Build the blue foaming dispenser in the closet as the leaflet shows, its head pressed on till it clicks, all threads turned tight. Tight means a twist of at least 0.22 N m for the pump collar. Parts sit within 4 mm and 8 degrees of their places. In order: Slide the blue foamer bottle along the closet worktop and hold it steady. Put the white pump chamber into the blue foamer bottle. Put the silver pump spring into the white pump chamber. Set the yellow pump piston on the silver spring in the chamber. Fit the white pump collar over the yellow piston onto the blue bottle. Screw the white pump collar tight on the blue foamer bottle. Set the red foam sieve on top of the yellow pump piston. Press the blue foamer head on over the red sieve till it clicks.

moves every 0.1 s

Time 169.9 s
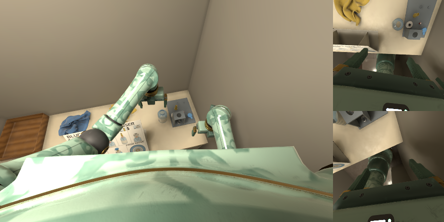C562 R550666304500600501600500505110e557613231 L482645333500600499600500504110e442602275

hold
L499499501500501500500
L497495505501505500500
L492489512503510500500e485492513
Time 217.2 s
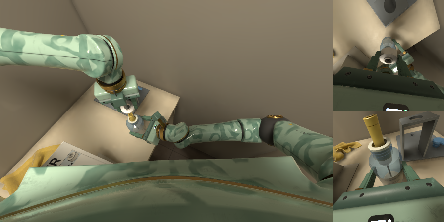C562 R466633303413537532534500594068e583594284 L466602305500600499597500525045e395534296

L504504486500500501500
L503508489
L502512494
L500513498
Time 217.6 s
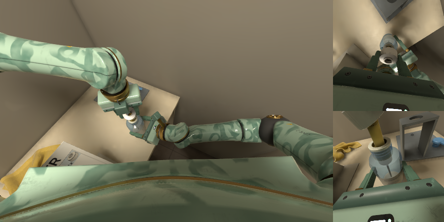C562 R466633303413537532534500594068e583594284 L467606301499600499597501525045e396536297

L500512499
L500509500
L500506501
L499503502
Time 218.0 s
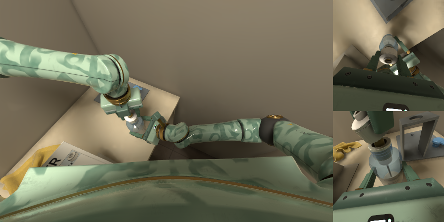C562 R466633303413537532534500594068e583594284 L467609301500600499597501525045e396539297

L499501502
L499500503
L500500503
L500501501496500499500
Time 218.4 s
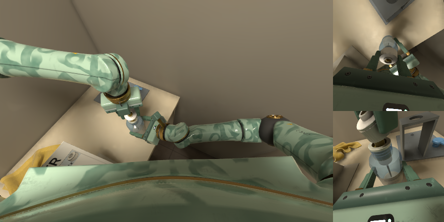C562 R466633303413537532534500594068e583594284 L466610303500600498597501525045e396540297

L500502499492500498500
L500503498490500497500
L501503497489500497500
L501502496488500497500
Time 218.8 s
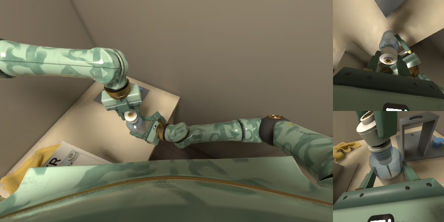C562 R466633303413537532534500594068e583594284 L467611302504598482597501525045e395542296

L501501496489500497500
L501500498494500498500
L500500499
hold
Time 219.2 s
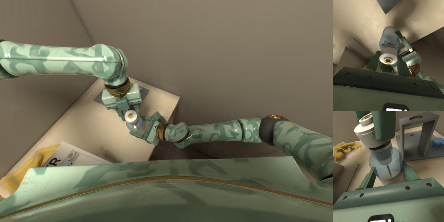C562 R466633303413537532534500594068e583594284 L467611301506596475597500525045e395543296

hold
hold
L500501499501500501500
L501502498503500501500
L501503498504500501500
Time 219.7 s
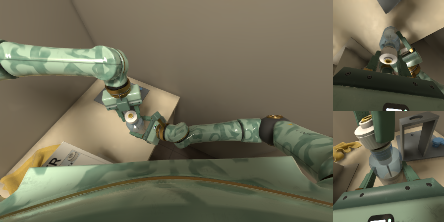C562 R466633303413537532534500594068e583594284 L467612300506597477597500525045e396543296

L500503499504500501500
L500503500
L500503500
L501502501
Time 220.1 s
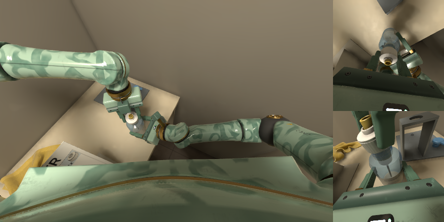C562 R466633303413537532534500594068e583594284 L467613300505598480597500525045e396543296

L501501502499500500500
L499501501
L497502500498500499500
L498502500497500499500
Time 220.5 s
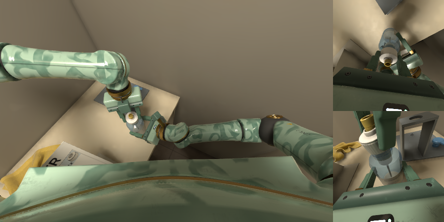C562 R465633303413537532535500594068e583594284 L467614301505598478597501525045e395544296

L501502501495500499500
L501502501494500499500
L500502500494500498500
L500503500494500498500
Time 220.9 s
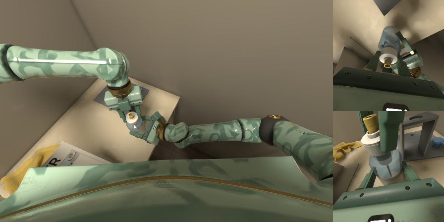C562 R465633303413537532535500594068e583594284 L467615301508595469597500525045e396546296

L500504499495500499500
L500504499497500499500
L500504500499500500500
hold
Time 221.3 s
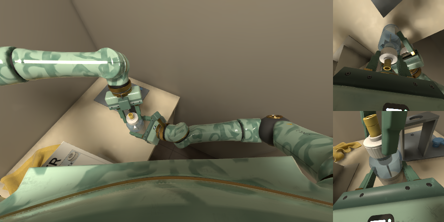C562 R465633303413537532534500594068e583595284 L467616301509593464597500525045e397547296

hold
L500500500500500500500
hold
hold
hold
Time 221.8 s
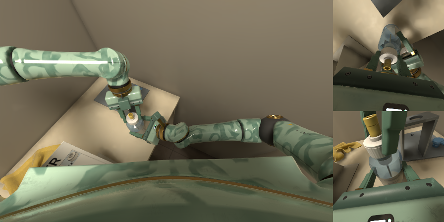C562 R465633303413537532535500594068e583594284 L467616301509593464597500525045e396547296

hold
hold
hold
hold
L500500500500500500513
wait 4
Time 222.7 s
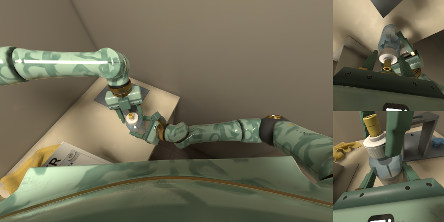C562 R465633303413537532534500594068e583594283 L467616301509593464597500525058e396547296

L500500500504500501500
L499501500511500503500
L499501500516500504500
L500500501517500505500
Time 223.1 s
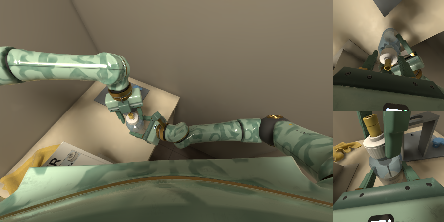C562 R465633303413537532534500594068e583594283 L467617301505597478597500525058e396546296

L500499501516500504500
L500498501515500503500
L500498500511500503500
hold
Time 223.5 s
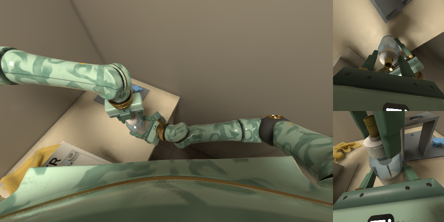C562 R466633303413537532534500594068e583594284 L467616302500600499597500525058e397543297

hold
hold
L499500500500500500481
hold
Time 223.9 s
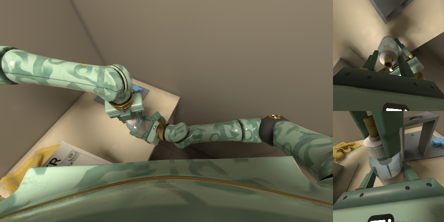C562 R465633303413537532534500594068e583594283 L467616302499600500597501525045e397543297

hold
hold
L500501499500500500493
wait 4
L500501500500514500500
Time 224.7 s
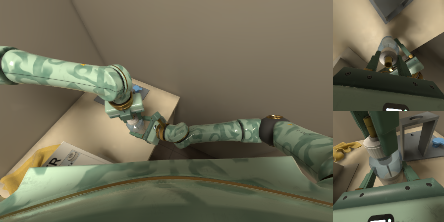C562 R465633303413537532534500594068e583595283 L467616302499600500597501522045e397543297

L500501500499536500500
L500501500499550500500
L500501499500554500500
L500501499500554500500
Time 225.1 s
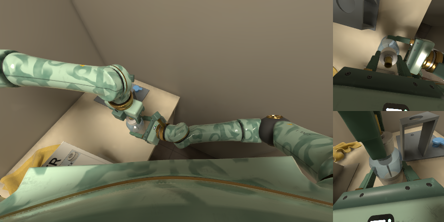C562 R465633303413537532535500594068e583595283 L467616302500600500587500451045e396545296

L500501499500554501500
L500501500500554501500
L500501500499554501500
L499501500500554501500
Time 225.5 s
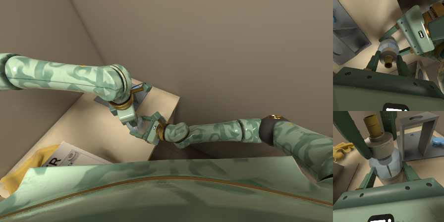C562 R465633303413537532535500594068e583595283 L467617302500600500525500403045e396548295

L500501499500554501500
L500501500500554501500
L500501500500554501500
L499500500500554501500
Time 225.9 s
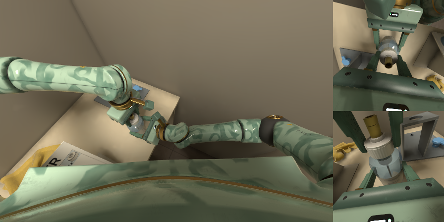C562 R465633303413537532535500594068e583595283 L467617302500600499455499411045e396550295

L499501500500554501500
L500501500500553500500
L500501500500553500500
L500500500500554501500
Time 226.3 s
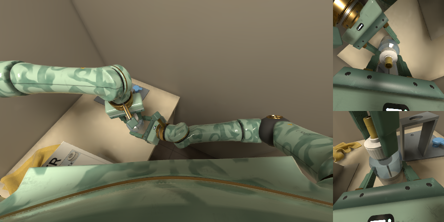C562 R465633303413537532535500594068e583595283 L467617302500600499402500482045e396553294

L500500500500553501500
L500501500500553500500
L500501500500553500500
L500501500501554501500
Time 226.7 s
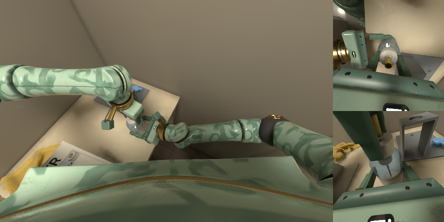C562 R466633303413537532535500594068e583595283 L467617302500600499419500559045e395556293

L500500500501554501500
L500501500500553501500
L500501500500553501500
L500500500500554500500
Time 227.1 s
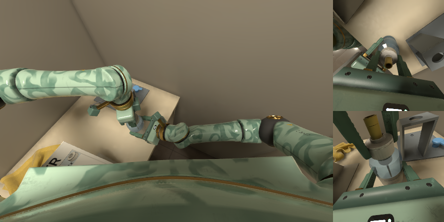C562 R466633303413537532535500594068e583595283 L467617302500600499487501599045e395558292

L500500500501554500500
L500500500501539500500
L500500500501517501500
hold
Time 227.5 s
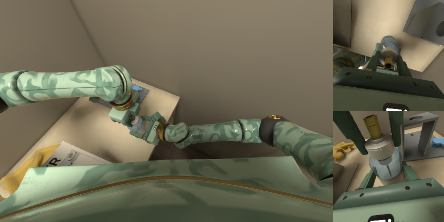C562 R466633303413537532535499594068e583595283 L467617302500600499532501595045e395560291

L500500500501501500500
hold
hold
L500500500501500500511
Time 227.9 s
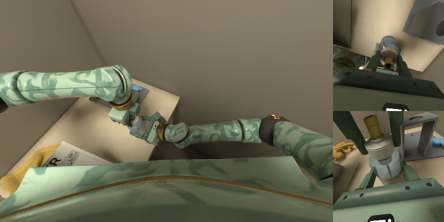C562 R465633303413537532535499594068e583595283 L466617302500600499533501594046e395560291

hold
L500500500500499500500
L500500500500486500500
L500500499500465500500
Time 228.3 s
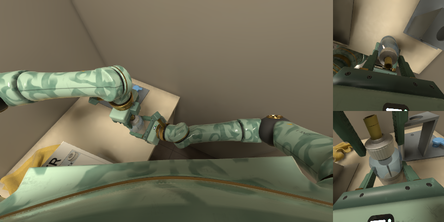C562 R466633303413537532534500594068e583594283 L466617302500600500525501597056e395560291

L500499499500452500500
L500499500501448500500
L501500500501447500500
L500500500500447500500
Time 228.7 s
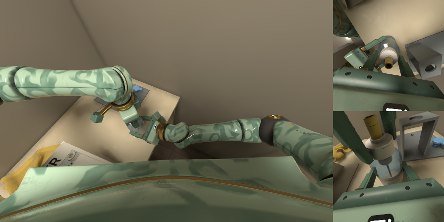C562 R465633303413537532534500594068e583594284 L467617302499600500442500582056e396557293

L500499500500448499500e500496501
L500499500500448499500
L500500499500448500500
L500500499500448500500
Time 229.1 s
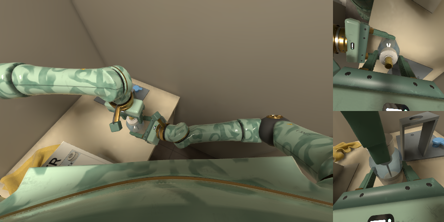C562 R466633303413537532534500594068e583594284 L467617302500600500403500526056e396554293

L500499500500447500500
L500499500500447500500
L500500500500448500500
L500500500500448500500
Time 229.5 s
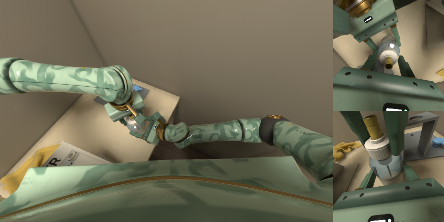C562 R465633303413537532534500594068e583594284 L467617302500600500420499440056e396551295

L500500500500448500500
L500499499501448500500e500497501
L500499499501448500500
L500500500500448499500
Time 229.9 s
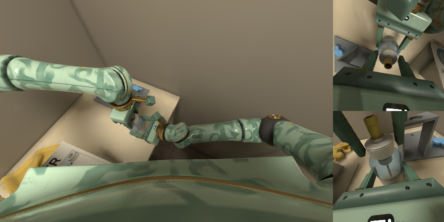C562 R465633303413537532534500594068e583594284 L466617301499600500477500403056e396549295

L500500500500461499500
L500500500500483500500
hold
hold
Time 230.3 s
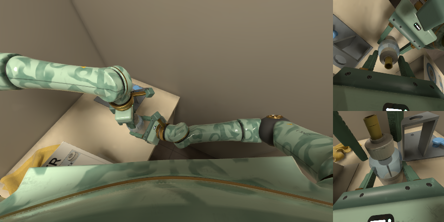C562 R465633303413537532534500594068e583594283 L466617302500600500512500401056e396547296

L500499499500500500483
hold
hold
L500500500
L500500500500500500492
L500501500
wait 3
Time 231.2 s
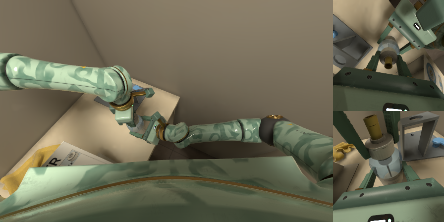C562 R465633303413537532534500594068e583594284 L467617302500600500512500401045e396547296

L500501500500514500500
L500501500500534500500
L500501500500546500500
L500501500500550501500
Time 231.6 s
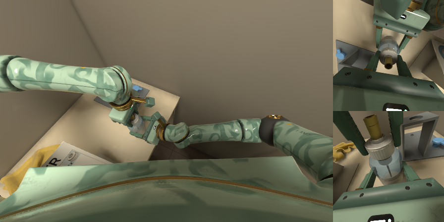C562 R466633303413537532535500594068e583594284 L467617302500600500461500408045e396549295

L500501500500551501500
L500501500500551501500
L500501500500551500500
L500501499500551500500
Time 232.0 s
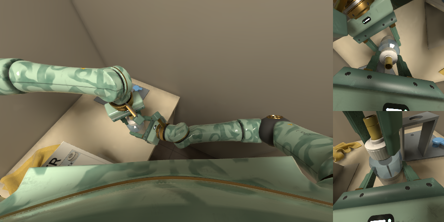C562 R466633303413537532535500594068e583595283 L467618302500600500412500452045e396551294

L500501500500551501500
L500501500500551501500
L500501500500551501500
L499501500500551501500
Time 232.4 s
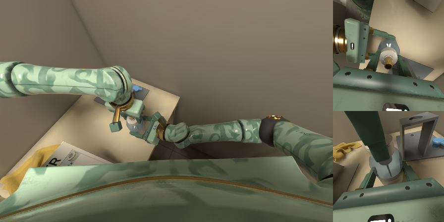C562 R466633303413537532535500594068e583595283 L467618302500600500404500526045e395553294

L499501500500551501500
L499501500500550501500
L499501500501550501500
L500501500501550501500
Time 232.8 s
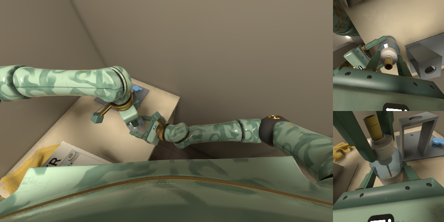C562 R466633303413537533536500593069e583595283 L466618302500600500456500590045e395556293

L500500500500551501500
L500501499500553501500
L500501499500540500500
L501500500500518500500
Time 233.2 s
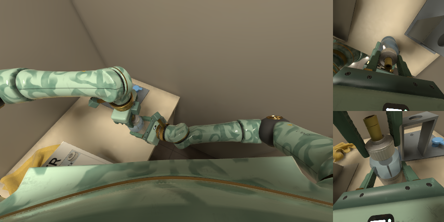C562 R466633303413537533535500594066e583595283 L466618302500600499517501598045e395558292

R499500500
hold
L500500499501499500511
hold
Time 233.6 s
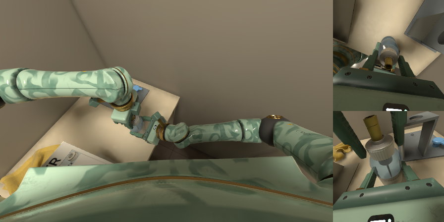C562 R465633303413537532534500594066e583595283 L466618301499600500518500598056e396558292

L500500500
L500500500500487499500
L500499500500467499500
L500499500500454500500
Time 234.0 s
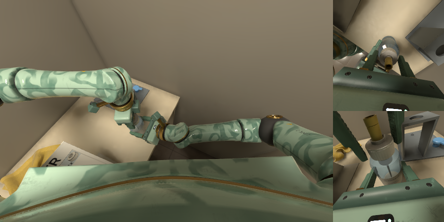C562 R465633303413537532534500594066e583594284 L466618302500600500486500599056e395557292

L501500500500450500500
L500500500500450500500
L500499500500450499500
L500500499500450500500
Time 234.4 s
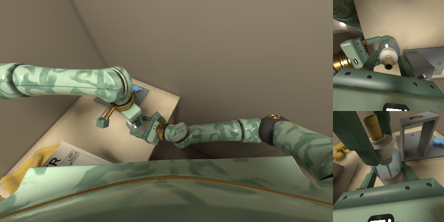C562 R465633303413537532534500594066e583594284 L467618302500600500421500562056e396554293

L500500500500450500500
L500499500501450500500
L500499500501450500500e500497501
L500500499500450500500
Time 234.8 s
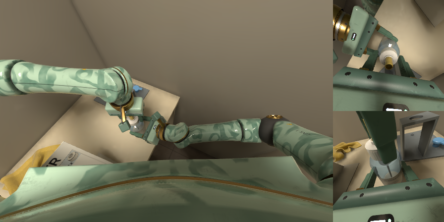C562 R465633303413537532534500594066e583595284 L467618302499600500400499499056e396552294

L500500499500450499500
L500500500500450499500
L500499500500450500500
L500499500500450500500
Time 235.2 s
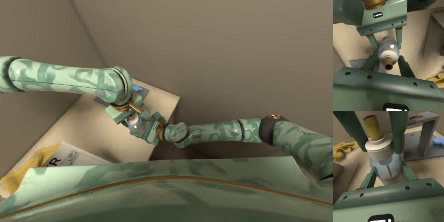C562 R465633303413537532534500594066e583594283 L466618302500600500435500424056e396549295

L500500499500451500500
L500500499500464500500
L500500500500484500500
L500499500
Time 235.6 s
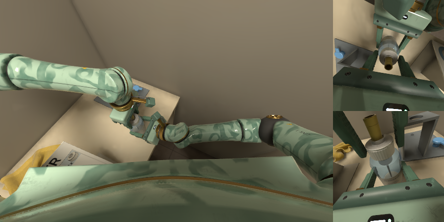C562 R465633303413537532534500594066e583594284 L466618302499600500472500404056e397548296

hold
L500499499500500500500
hold
L500500500500500500483
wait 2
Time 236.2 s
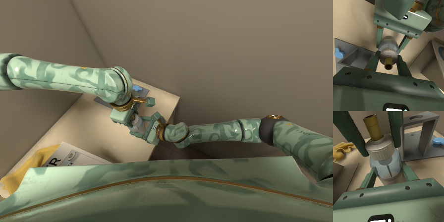C562 R465633303413537532534500594066e583594284 L466618302499600500473500404045e396547296

hold
hold
L500501500500500500493
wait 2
L500501500500505500500
L500501500500523500500
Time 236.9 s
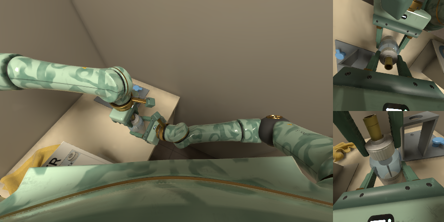C562 R465633303413537532535500594066e583595283 L466618302500600500466500406045e396548296

L500501499500541500500
L500501499500548500500
L500501499500549500500
L500501499500551501500
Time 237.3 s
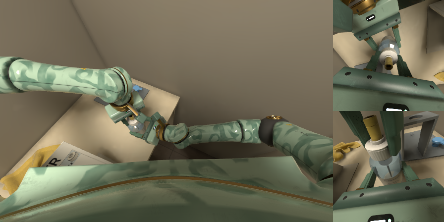C562 R465633303413538533535500593066e583595283 L467618302500600500413500451046e396550295

L500500500500551501500
L500500500500550500500
L500501499500546500500
L500501499500528500500
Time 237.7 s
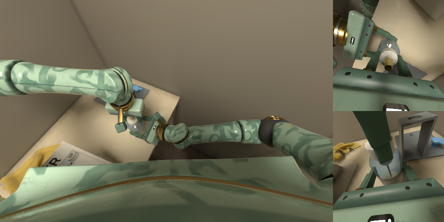C562 R465633303414537534536500593068e583595283 L467619302500600500401500516046e396552294

hold
hold
L500500500500502501511
R500500499500497500500
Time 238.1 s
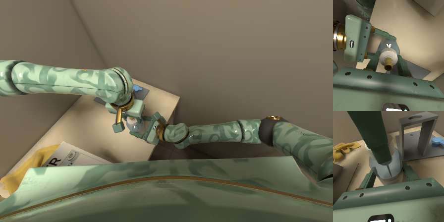C562 R465633303413537532535500594068e583595283 L467619302499600500402499520056e396552294

L500500500500501500500
hold
hold
L500491500
